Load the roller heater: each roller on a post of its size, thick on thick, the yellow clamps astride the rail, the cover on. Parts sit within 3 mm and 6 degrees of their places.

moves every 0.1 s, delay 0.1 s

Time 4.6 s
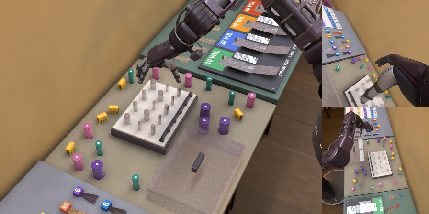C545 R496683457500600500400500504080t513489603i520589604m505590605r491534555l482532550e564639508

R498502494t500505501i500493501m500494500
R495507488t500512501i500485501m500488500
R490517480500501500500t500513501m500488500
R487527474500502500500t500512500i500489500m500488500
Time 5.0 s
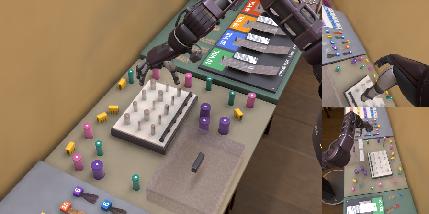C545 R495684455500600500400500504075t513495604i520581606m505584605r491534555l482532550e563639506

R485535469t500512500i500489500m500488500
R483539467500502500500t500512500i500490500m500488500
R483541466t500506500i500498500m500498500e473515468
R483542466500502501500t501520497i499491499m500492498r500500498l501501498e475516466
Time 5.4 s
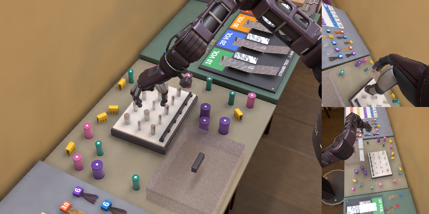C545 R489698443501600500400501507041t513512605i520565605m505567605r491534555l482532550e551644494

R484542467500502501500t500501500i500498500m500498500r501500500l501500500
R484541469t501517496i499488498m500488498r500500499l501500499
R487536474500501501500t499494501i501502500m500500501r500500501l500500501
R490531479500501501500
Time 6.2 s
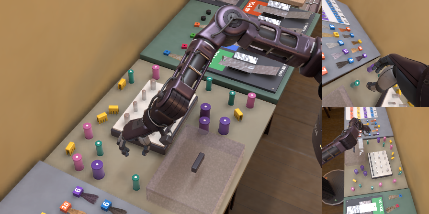C545 R480722427500600500400500510034t512516605i520563605m505563605r492534555l482533550e540657478

hold
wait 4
R501498498
hold
hold
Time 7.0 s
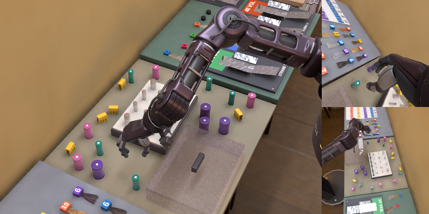C545 R480723427500600500400500510034t512516605i520563605m505563605r492534555l482533550e540657478

hold
R502500499
R502504500e501502498
R501512500e501509498
R501521499e500520499
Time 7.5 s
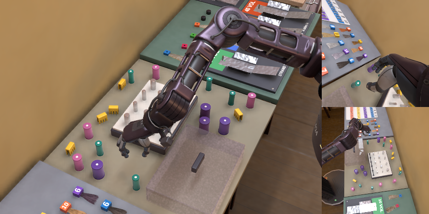C545 R480723427500600500400500510034t512516605i520563605m505563605r492534555l482533550e540657477

R501527499e499526500
R501531499e498529500
R501525499e499525499
R501523499e500524499
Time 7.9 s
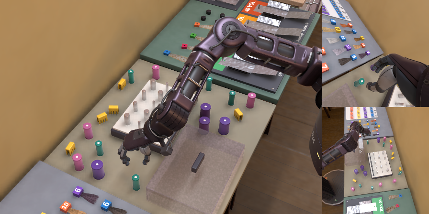C545 R480734427500600500400500510034t512516605i520563605m505563605r492534555l482533550e540668477

R501521499e501523500
R501519500e501523500
R501511499
R501503499
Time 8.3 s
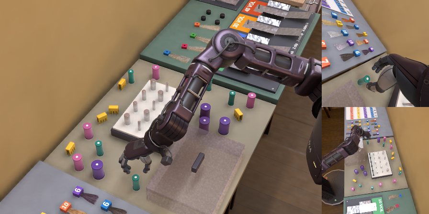C545 R480742427500600500400500510034t512516605i520563605m505563605r492534555l482533550e540676477

R501499499
hold
hold
hold
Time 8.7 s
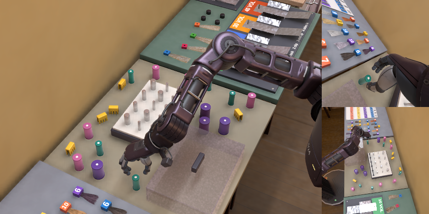C545 R480742426500600500400500510034t512516605i520563605m505563605r492534555l482533550e540676477

R500504500
R499508500e497511502
R499515500e495518502
R500519500e495519502
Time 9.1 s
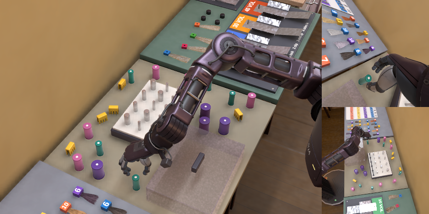C545 R479744427500600500400500510034t512516605i520563605m505563605r492534555l482533550e540677477

R501518499e496515500
R501515499t501506500i500496500m500495500
R501510499
R501506499t500506500i500495500m500495500
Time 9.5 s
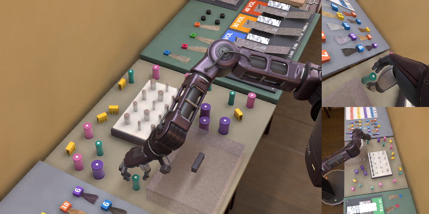C545 R479751427500600500400500510032t512517605i520562605m505562605r492534555l482533550e539683478

Rt500505500i500496500m500495500
Rt500504500i500496500m500495500
Rt500504500i500496500m500495500
Rt500501500i500496500m500499500
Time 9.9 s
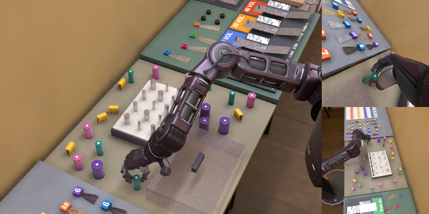C545 R479752427500600500400500510019t513524605i520556605m505555606r492534555l482533550e538684478

Rt500500499i500495500
Ri500495500
Ri500495500
R501495500t500505499i499499499m500497499
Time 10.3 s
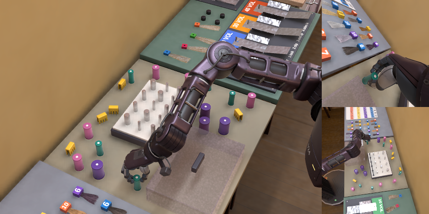C545 R479752427500600500400500510017t513523604i520552605m505555606r492534555l482533550e538684478

R501489500t501510498i499499499m500495498r500500498l500500498
R501481507t501508499i499500499m500497499
R502478519t501508498i499498499m500496498r500500497l501500498
R501475534t500508498i499496499m500495498l501500498
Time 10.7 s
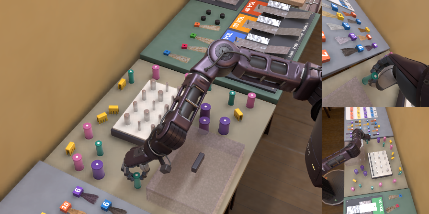C545 R479749427500600500400500510015t513525604i520552605m505554605r492534554l482533549e539682479

R501474546t500509498r500500498e516483536
R501473553r500500498l500500498
R502473555501501500500r500500498l500500498
R502473556r500500498
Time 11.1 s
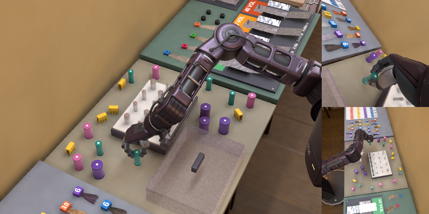C545 R479739443500600500400500510015t513525604i520551605m505554605r492534552l482533546e545677492

R502473556
R502476552r500500498l500501498e524493532
R502481545
R501488535
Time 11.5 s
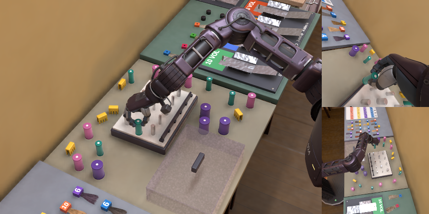C545 R480729467500600500401500510015t513525604i520551605m505554605r492534549l482534544e556673509

R501495524r500501499l500501499
R500500512501500500500
R501501504
R501500500r499501499
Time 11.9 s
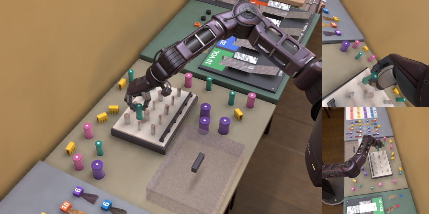C545 R480727475500600501401500510015t513525604i520551605m505554605r492534548l482535543e558674512

hold
hold
R500506499
R499512499
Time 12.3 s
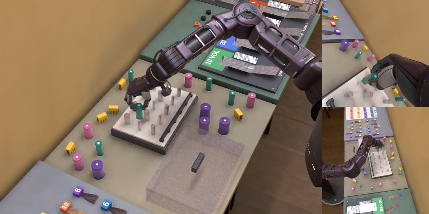C545 R480727476500600501401500510015t513525604i520551605m505554605r491535547l482535543e558674512

R500516499
R500514499
R501517499
R501522499
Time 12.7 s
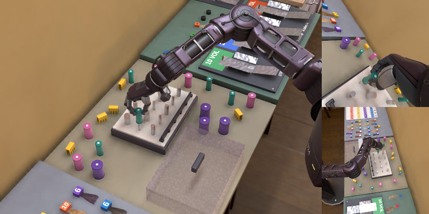C545 R479733476500600501401500510015t513525604i520551605m505554605r491535547l482535543e557677512

R501523499e497508500
R501520499e498506500
R501511499t499508498r500501500
hold
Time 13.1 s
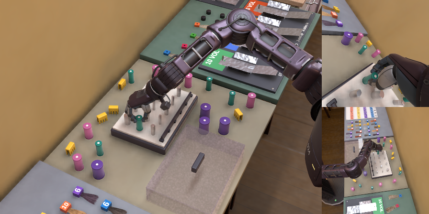C545 R479741476500600501401500510015t513525604i520551605m505554605r491535547l482535543e556680512

R501500499
hold
hold
R501500499t500504499i500498499m500497499
Rt501500500i500501500m500499500
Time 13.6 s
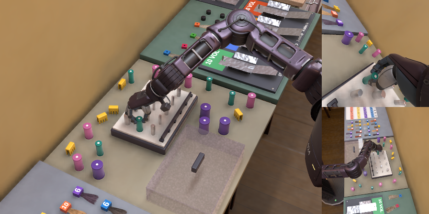C545 R479742476500600501401500510015t512525604i520551605m505554605r491536547l482535543e556680512

Rt500498500i500502500m500502500
R501497499t500496500i500504500m500505500
R501490499t500496500i500504500
R499483499t500497500i500505500r500500501l500500501
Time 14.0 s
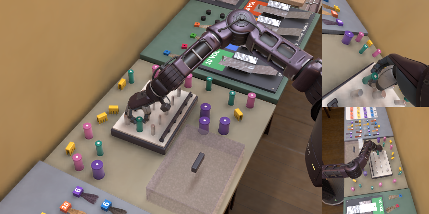C545 R480742476500600501401500510020t512523605i520553605m505556605r491536547l482535543e556680512

R492481495498502500500l500500502
R483483490495505501500t500498500i500504500m500501500r500498505l500499502
R469493484492508501500m500501500r500499503l501498504
R458503479490510502500l500499503
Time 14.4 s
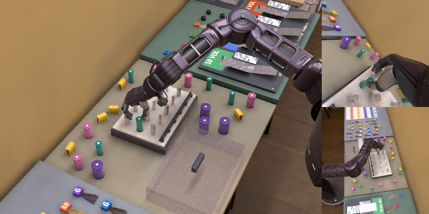C545 R475735473499600497401500514027t512519605i520559605m505560605r491534550l481534545e553679508

R452513475488511502500r500500502e470520460
R452517475488512503500l500500501e471524456
R457518477489511504500l501500501
R464518481491509504500r500500502l501500501
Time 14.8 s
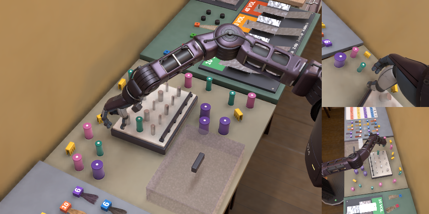C545 R460739466497599484404501526029t512518605i520560605m505560605r491534552l481533547e544685496

R477516488494506503500l500500501
R487512493497504502500r500500502l500500501
R495506497l500500501
hold
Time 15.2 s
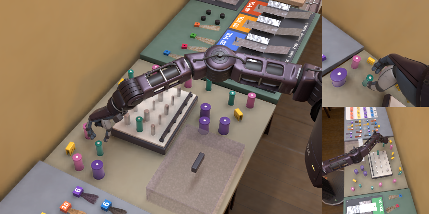C545 R449745460492597476406501535029t512518605i520560605m505560605r491534554l482533549e539694485

hold
hold
R501505499
R500510499
R500515499500500501500
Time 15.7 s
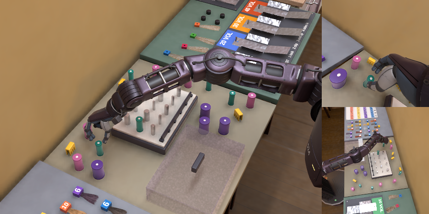C545 R449746460491597476407500535029t512518605i520560605m505560605r491534555l482533549e538695484

R500516500t500506500i500496500m500495500l501499501
R501512500
Ri500496500m500495500
R502501499t500505500i500496500m500494500
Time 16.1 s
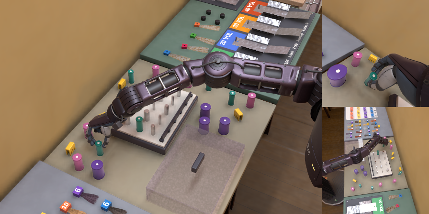C545 R448752460491597476407500536022t512522605i520557605m505557605r491534555l482533550e538698484

Rt500505500i500496500m500497500
R501500499t500500499i500496500m500500499
Rt500500499
Rt501508498i500498499m500495498l500500499
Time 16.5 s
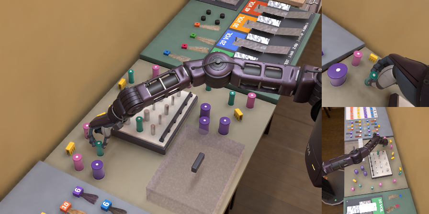C545 R448752460490597476407500536018t512524605i520554605m506555606r491534555l482532550e538698484

R501495499t501514497i499497499m499493498r500500498l500500498
R502487500t501511498i499498499m500494499
R506474504t501510498i499496499r500500498l501500498
R513463510t501510498m500493498r500500498l501500498e509472522
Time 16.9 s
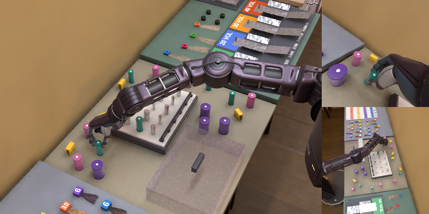C545 R448751460491597476407500536016t513526605i520554605m505554605r491534554l482532549e538697484

R522457518t501511497r500500498e516466534
R530459526r500500498l500500498e524466543
R537466533t501513496i499495498m499492497r500500498l500500498e530473549
R541473537t501514495i499494498r500500498e535478550
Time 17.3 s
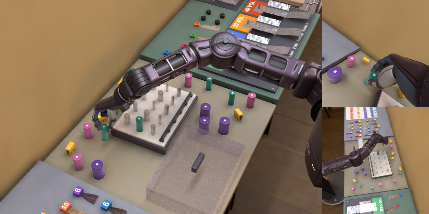C545 R455737466490597476407499536015t513526605i520554605m505554606r492534552l483533547e544686496

R544479538m500491496r500500498l500501498
R545483539r500501498
R546486540t501514496r500501498
R546489541l500501499
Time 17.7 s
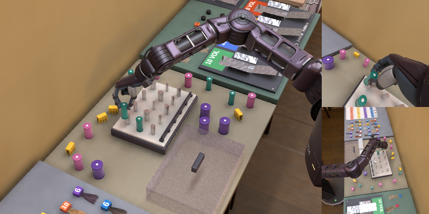C545 R471728481490596476407499536015t513526604i520554605m505553606r492534549l482533544e558679514

R543493538
R538498533e539506528
R528503524r500501499l500501499
R517506514
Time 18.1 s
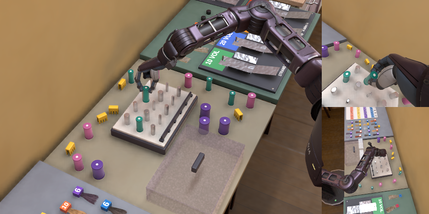C545 R487725496490596476407499536015t513526605i520553605m506553605r492535548l482534543e574681528

R508506506
hold
hold
R500500499
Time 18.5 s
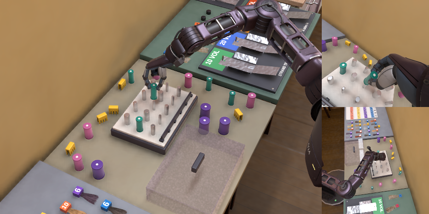C545 R491727500490596476406500535015t513526605i520553605m506553605r492536547l482535542e579683531

hold
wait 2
R500500499505500499500
R500501498509500498500
R500502498509500498500
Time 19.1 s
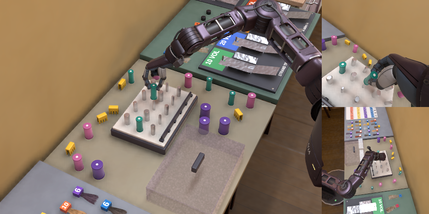C545 R491728500491597479407499535015t513526605i520553605m506553605r492536547l482535542e578682531

R501503498
R501505499
R501507499
R501510499
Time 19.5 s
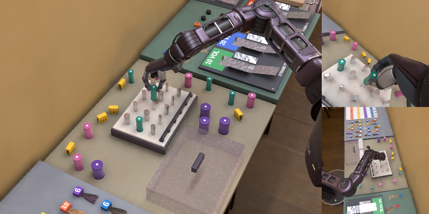C545 R491730500493599485407499535015t513526605i520553605m506553605r492536547l482535542e577682530

R501512499
R501518499
R500521499
R500523499
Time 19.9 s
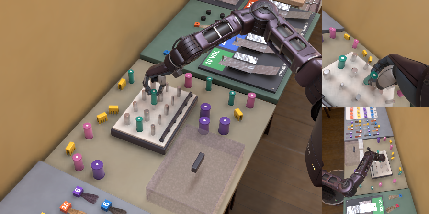C545 R491735500493599485407499535015t513526605i520553605m506553605r492536547l482535542e576683530

R500520499
R501512499t500514496m499491496
hold
R501500499
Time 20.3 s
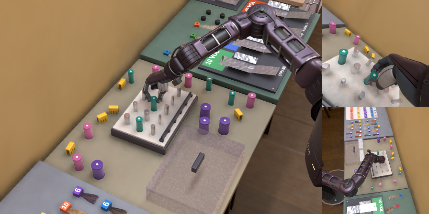C545 R491742500493599485407499535015t512526605i520553605m505553605r492536547l482535542e575686530

hold
hold
R501500499t500507498i500497499m500495498e501497500
Rt501500500i500500501m500499500
Rt500498500i500502500m500502500
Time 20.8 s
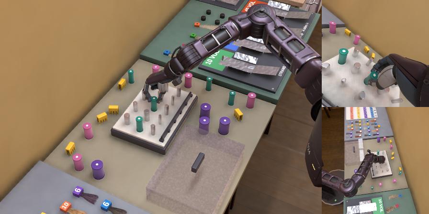C545 R491742500493599485407499535015t512525605i520553605m505553605r492536547l482535542e575686530

R500497499t500496500i500504500m500504500
R500491499t500496500i500505500m500504500
R500485500t500496500i500503500m500503500
R498482506501501501500i500501500r500498502l500499501
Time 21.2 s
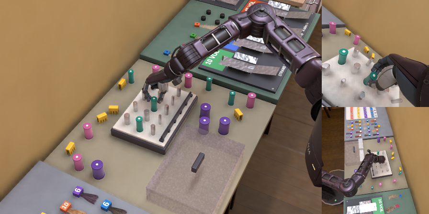C545 R491741500493599485407499535023t512522605i520557605m505557606r492536547l482535542e575685530

R494483514502503501500t500497500i500502500m500502500r500499505l500498504
R488489527504505501500t500498500r500499504l500499503
R482495538506507502500l501499505
R479502545507508502500r500500502e493501496
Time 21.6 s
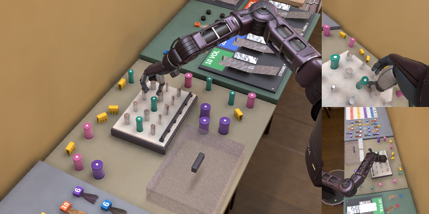C545 R489735505491599487408497538029t512518605i520560605m505560606r492534551l482533545e576684530

R478506547507508502500l501499503e489502494
R478509548507509502500r500500502e486504492
R478511548507509502500r500500502l500500501e483509491
R478513547508508502500e482511489
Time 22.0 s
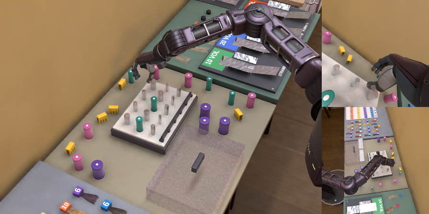C545 R480737523488599496412491547029t512518605i520560605m505560606r492534553l482532549e572685528

R479513546508508502500r500500502e478511486
R482513539507507502500
R485512531505506502500
R490510520
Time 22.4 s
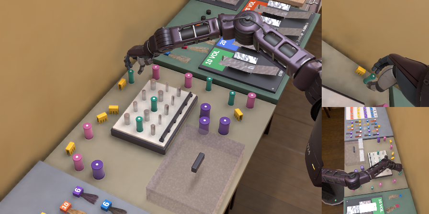C545 R472742541487599507418485555029t512518605i520560605m505560606r492534555l482533550e564689523

R495508511502502501500
R499504504
R500501501
R500499499501500500500
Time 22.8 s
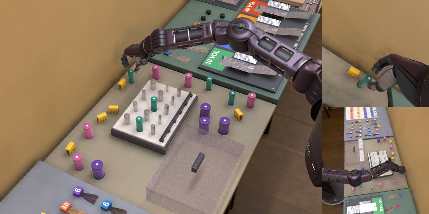C545 R469746547486599510420483558029t512518605i520560605m505560606r492534556l482533550e560693520

hold
hold
R501505499
R501511499
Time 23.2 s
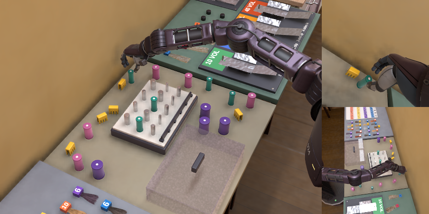C545 R469746547486598510420483557029t512518605i520560605m505560606r492534556l482533550e560693520

R500516499
R500515499t501506500i500495500m500494500
R501511499
R501505499t500506500i500495500m500494500
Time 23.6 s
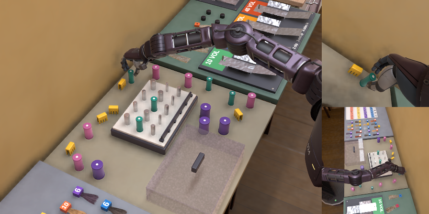C545 R468752547486598510420483557024t512521605i520558605m505557606r492534556l482533550e559696519

Rt500505500i500495500m500494500
R501500499t500500499i500495500m500499500
Ri500494500m500499499
Rt500504499i500499499m500496498
